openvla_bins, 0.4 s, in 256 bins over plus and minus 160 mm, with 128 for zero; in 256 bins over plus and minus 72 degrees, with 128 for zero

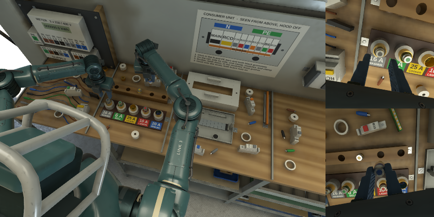R -58 -136 985, 3 40 92, 99 10 -7, 20. L -270 -63 1010, 1 51 86, 97 21 -14, 34. Base. Camera 943, -1 -51 -86

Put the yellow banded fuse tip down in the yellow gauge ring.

128 127 127 128 128 128 0 128 120 114 128 128 128 81 128 128 128
